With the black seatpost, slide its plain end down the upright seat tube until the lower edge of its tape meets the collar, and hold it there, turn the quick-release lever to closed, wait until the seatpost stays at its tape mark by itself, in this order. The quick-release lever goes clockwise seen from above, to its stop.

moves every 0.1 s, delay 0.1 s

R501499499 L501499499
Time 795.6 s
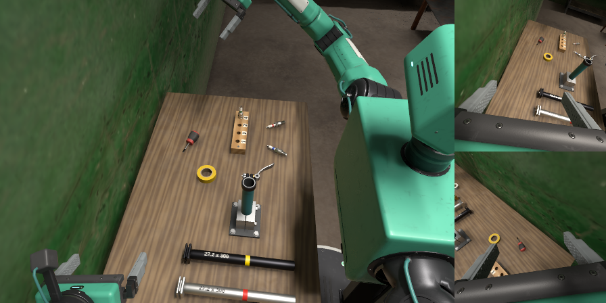C550 R488625475438566457433484572110e591650502 L451640308503560580600495500110e505668219

B496500500
B487501500
B475502501
R506497498 B463503501
B452504501
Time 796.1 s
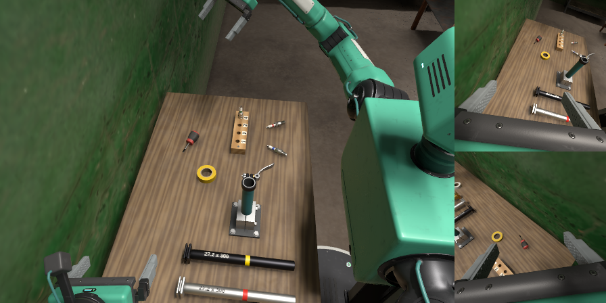C550 R494625473439566457433484572110e597650501 L458641307503560580600495500110e510668218

B444504501
B440505501
B438505501
B438505501
B440504502
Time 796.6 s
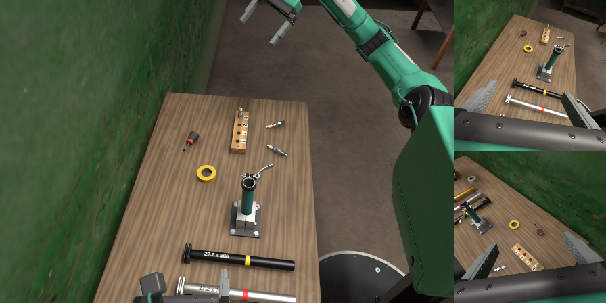C550 R526625467439566457432484572110e626650495 L490640300502560580600495501110e540668212

B446504501
B455503501
B466503501
B478502501
B490501500
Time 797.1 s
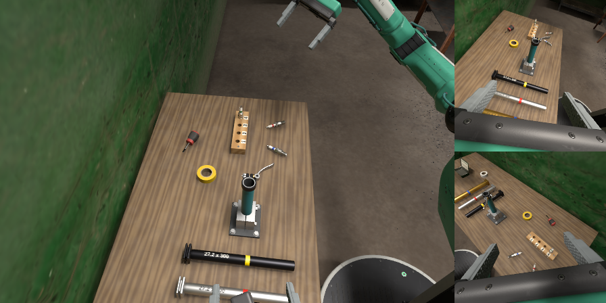C550 R550625462439566457432484572110e652650490 L514640295502560580600495501110e567668207

hold
hold
hold
hold
hold
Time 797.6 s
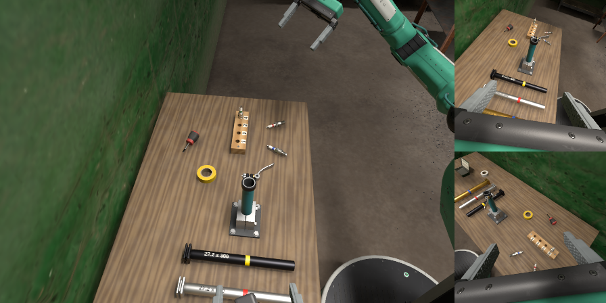C550 R551625462439566457432484572110e654650490 L515640295502560580600495501110e570668206

hold
hold
hold
hold
L501503504500496500497
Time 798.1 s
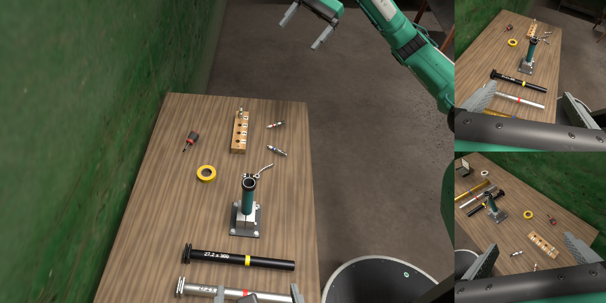C550 R551625462439566457432484572110e654650490 L515640295502560580600495501110e570668206

L500508510499492500493
L498514516498487499500
L497517519498484499497
L498518521498483499500
L499518521498482499497
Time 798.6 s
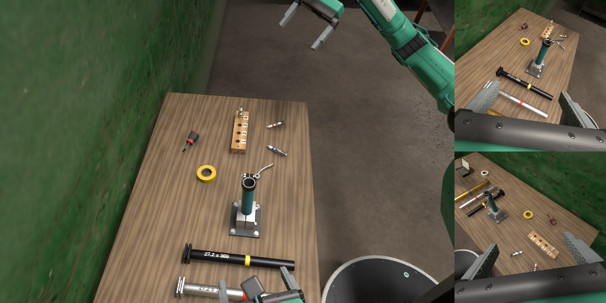C550 R551625462439566457432484572110e654650490 L514648304484563576596494526100e571670206

L498519521498482499500
L498519521498482499496
L498519521497482499500
L499518520497483499497
L499518520498483499500
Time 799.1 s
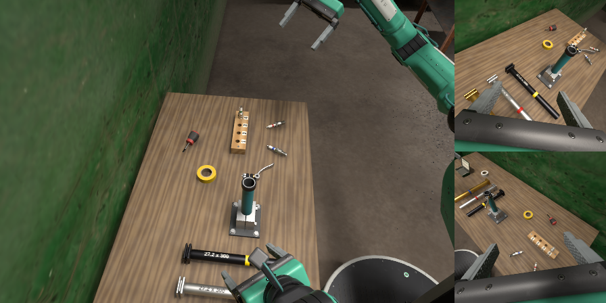C550 R551625462439566457432484572110e654650490 L512659316461567564582494556090e569673211

L499519520498482499497
L499519520498482498500
L499519519497482498496
L500519519497482499500
L500518520497482499497
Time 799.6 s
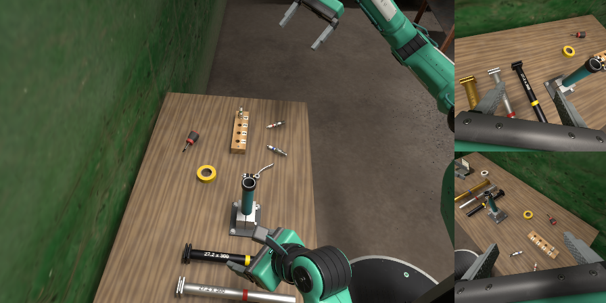C550 R551625462439566457432484572110e654650490 L511670327444570544558495581083e563678225

L500519519498483499500
L500520518498483499497
L500522516497482499500
L501524514497482499496e489496526
L501528508498484499500e489487513
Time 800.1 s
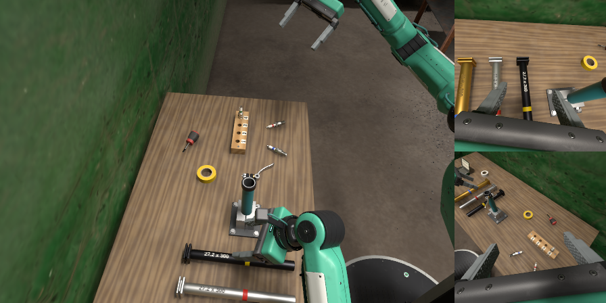C550 R551625462439566457432484572110e654650490 L511682337435573521528498596073e557681242

L501529501498486499497e491486506
L501524498498489499500e493488504
L501516498499493499500e494488502
L501508498e497494500
Le499498500
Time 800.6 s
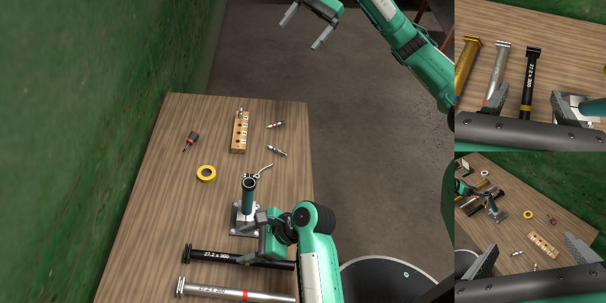C550 R551625462439566457432484572110e654650490 L511693338433574507511500599070e554675244

L501499499500500500500
hold
L500500499
L492505500e497493499
L483511501500500500495e495488499
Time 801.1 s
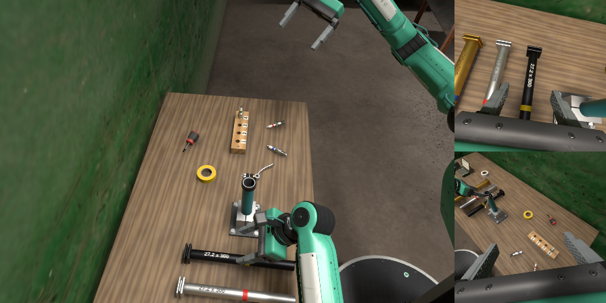C550 R551625462439566457432484572110e654650490 L509694338433574507511500599070e553674243

L472518503e496492503
L465524504500500500494
L464525504
L467523503501500500496
L476520502
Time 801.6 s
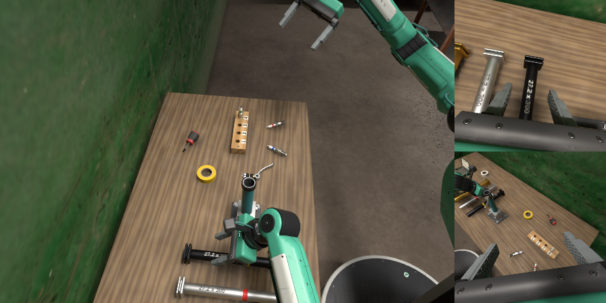C550 R551625462439566457432484572110e654650490 L493705340434574507511501599057e552673246

L484517501500500500495
L490516501
L494516501501500501496
L497515500
L498512499
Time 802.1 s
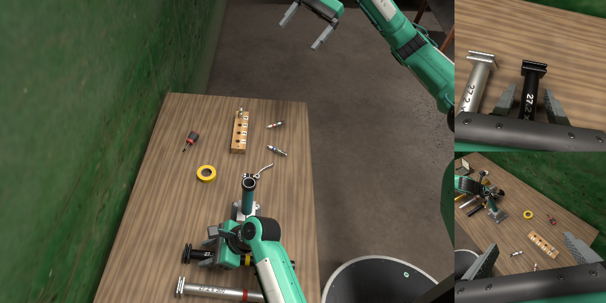C550 R551625462439566457432484572110e654650490 L485715341433574507510500599048e553676249

L499507499
hold
hold
L501498499500500500460
L501499499500500500460
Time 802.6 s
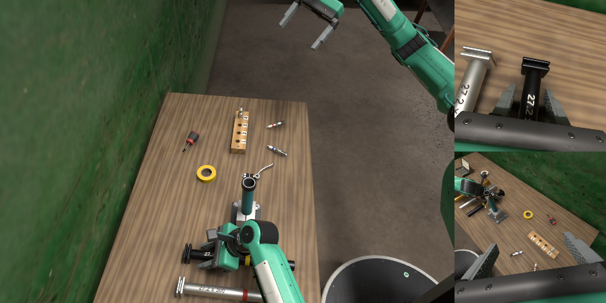C550 R551625462439566457432484572110e654650490 L485718341433574507510500599041e554678250

L501499499500500500460
hold
L501498499
L501490499
L501479500
L502466502503503501500
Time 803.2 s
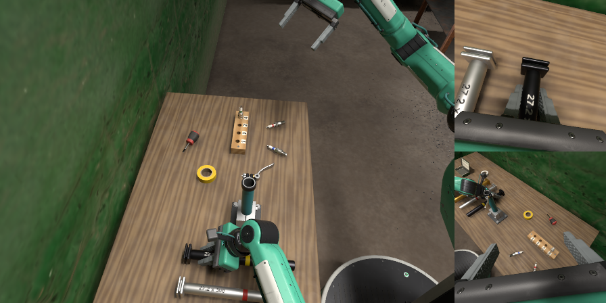C550 R551625462439566457432484572110e654650490 L485717341433574507510500599026e554677250

L504457504505505502500
L504453506508507504500
L505454508510509505500e498487485
L505460508509509505500e499489486
L505467506508508503500e500492490
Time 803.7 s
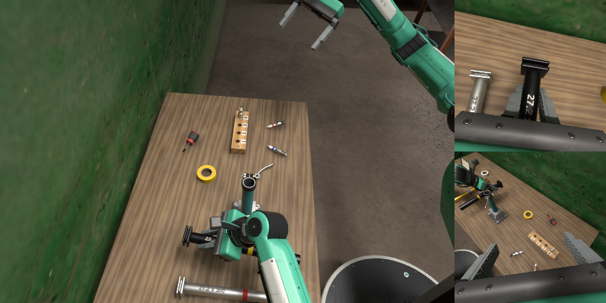C550 R551625462439566457432484572110e654650490 L486696344431569522521490597026e552671244

L504477505506506502500e500495493
L502484502504504502500
L502491500
hold
hold
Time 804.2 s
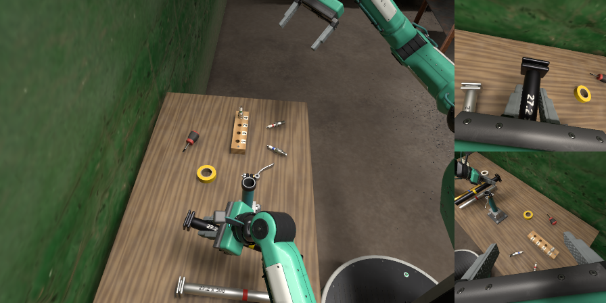C550 R551625462439566457432484572110e654650490 L488685347431563535531482593026e552668240

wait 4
L502498499
hold
hold
hold
L503489502503503501500
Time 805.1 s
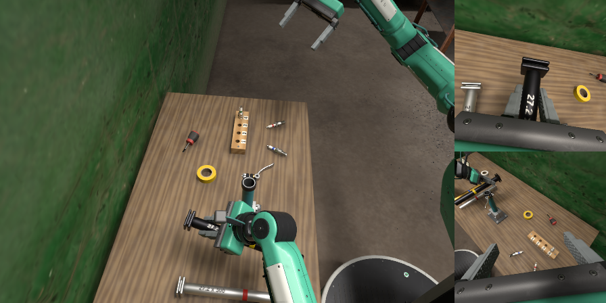C550 R551625462439566457432484572110e654650490 L488685347431563535531482593026e552668240

L506479505506506503500
L509469508509508504500
L511463511511510505500
L511459513513512506500e502496491
R501500498500500500492 L512458513513512506500e502496490
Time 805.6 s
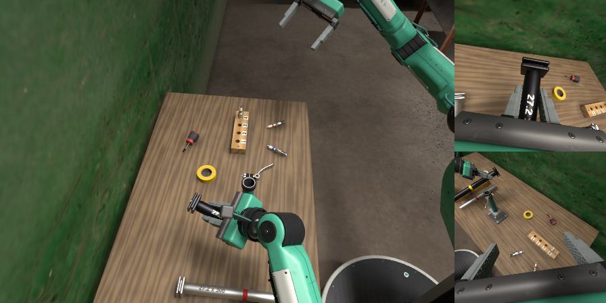C550 R551625462439566457432484572110e654650490 L492668352434549556548470583026e553667235

R500502494500501499500 L512457512513512506500e501496493
R498504488499502499491 L513458512513512506500e501496494
R496507481498504498500 L513458512513512507500e500495496
R495510476497505498491 L513458511513512507500e499494498
R494512473497505497500 L512459511512512506500e498494500
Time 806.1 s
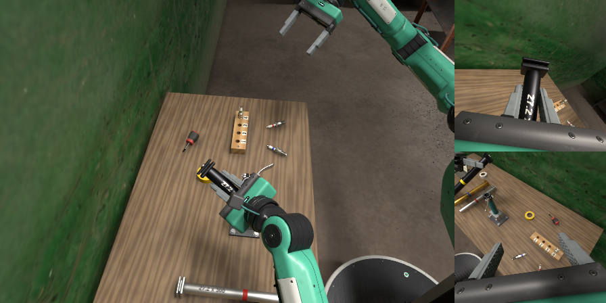C550 R548629455438567458436488576084e654649490 L499646360445525579569460561026e554664232

R492513471496505497492 L512460511512511506500e498494499
R492513470496506497500e502483502 L513462510513511506500e498493499
R493514469496506497491e494494501 L513464509513512506500e497489499
R493513469497506497500e484505499 L512466509513512506500e496483498
R492513471497506497492 L512468509512512506500e495475497
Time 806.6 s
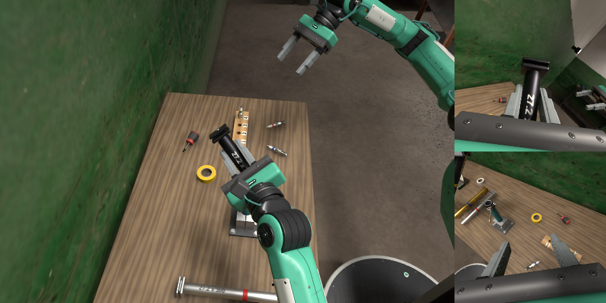C550 R543637439438568460444497583067e652645490 L505626366462499593584457534026e552659231

R494510475497505497500 L511474507510510505500e495469495
R496509479497504498500 L510480506508508504500e495454492
R496508481498503498491 L509482505508508504500e495427492
R495509478497504498500 L507480503509508505500e498419497
R493512473497505497492 L507479502511509505500e500436504
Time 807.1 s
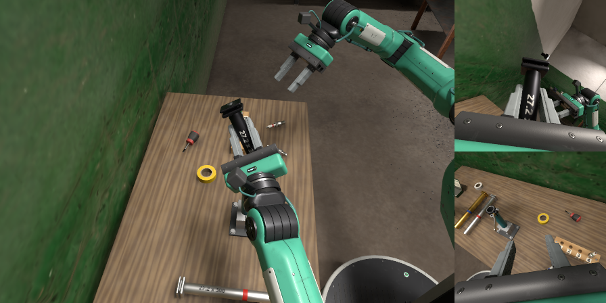C550 R539643427438569462451505587050e642653489 L509615369480479596591461511026e550632229

R492513470497506497500 L510479503512511506500e498464512
R492513469496506497491 L511483504512512507500e495486517
R492514470496506497500 L510487503512512507500e494498517
R493514470497506497492 L509489503512512506500
R493513470497505497500 L508491502512512506500
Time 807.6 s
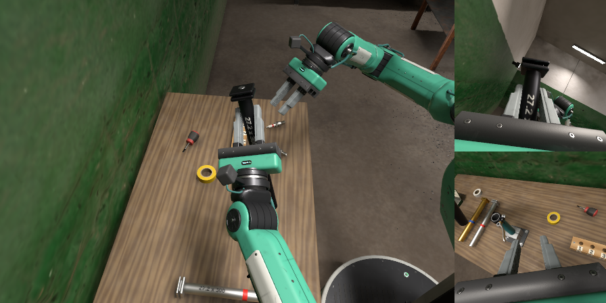C550 R534651411438570464462513591025e626662483 L514607371504457590595473483026e548623236

R492513470496505497491 L507494501513512506500
R492513471496506497500 L507496500513512506500
R493513472497506497483 L507497499513512506500
R495510475498505497500 L506497499512511506500
R496508479498504498500 L506496499511510506500
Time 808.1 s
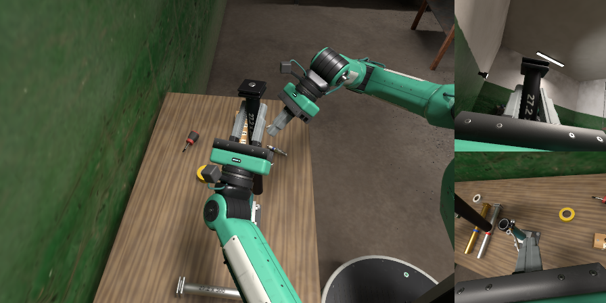C550 R530658396439572466472521594000e613669475 L517606372529440574590491457026e544629249

R497506485498503499500 L505496499509508504500
R498504490499502499500 L504497499506505503500
R499501493 L503498499504503501500
hold
hold
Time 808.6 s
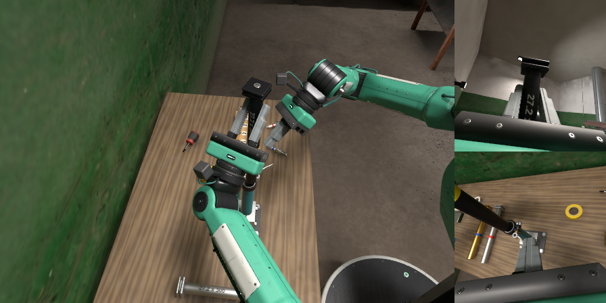C550 R528661391439572467476523594000e608671471 L518605372538434565586499448026e543632256

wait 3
R502499499 L502498499
L502497499
R502498498 L502497499500500501500
hold
hold
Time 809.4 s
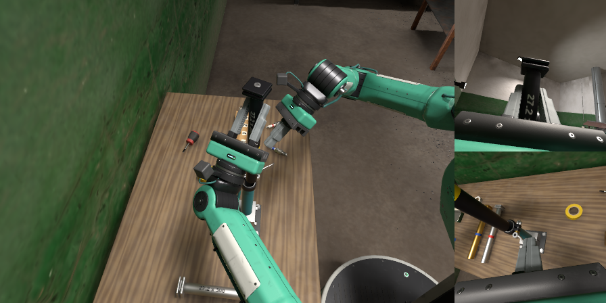C550 R528661392439572467476523594000e608671472 L518605372539435565586500449026e543632256

L502501499
L502504499500500501500
L502505499
L502504499500500501500
L502502499
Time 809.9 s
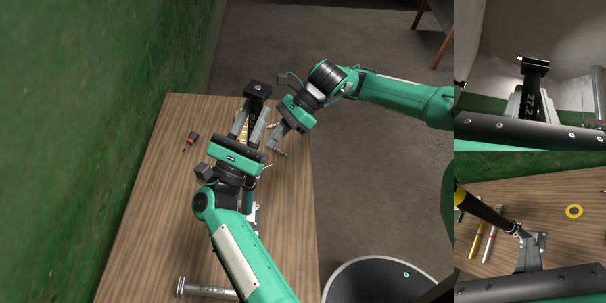C550 R528661391439572467476523594000e608671472 L518607372539435565586500449026e543632256

L502501499
L502501498
L502502498
L501503499
L501504499
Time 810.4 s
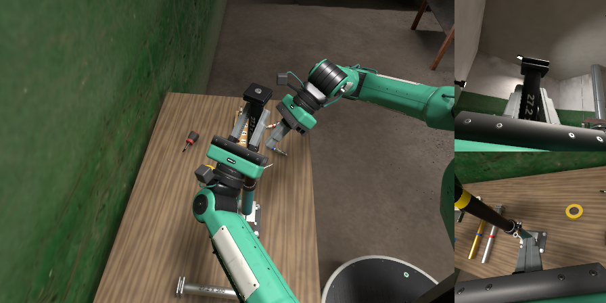C550 R528660391439572467476523594000e608671472 L518608372540435565586501449026e543633256

L501505499
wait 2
L500501499
L500497499
L500496499
hold
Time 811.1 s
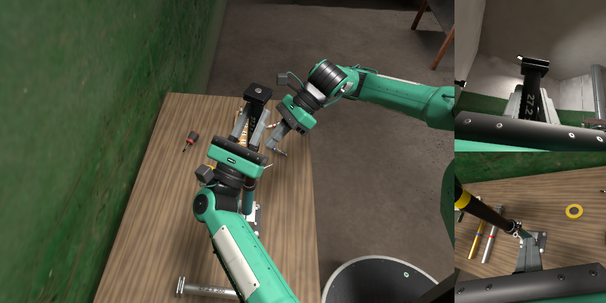C550 R528661391439572467476523594000e608672472 L518608372539435565586500449026e543633256

R502498499 L503497498
hold
hold
L501498500
L502497500
